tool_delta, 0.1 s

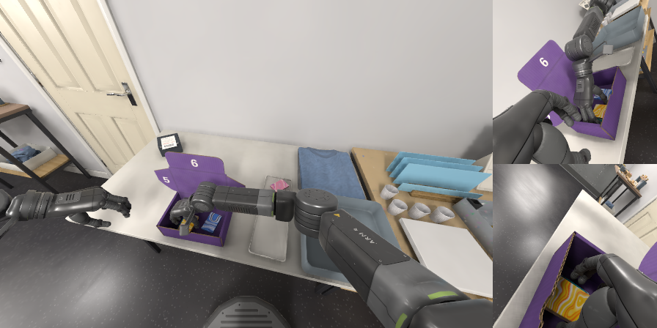R -228 599 309, -2 100 0, -96 -2 28, 66, tips 15 7 124, 24 87 126, 6 88 125, -10 40 63, -22 40 57. L -377 440 243, 23 97 13, -84 26 -48, 42, tips 15 -18 124, 24 -75 126, 6 -75 126, -10 -40 66, -22 -39 60. Base. Head 0 41. Camera 1408, 0 68 73, 100 0 0

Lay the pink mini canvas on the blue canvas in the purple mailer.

R500501473500500500499t500500500i500499500m500500500r500500501l500500500 L500500500500500500500t500500500r500500500l500500499
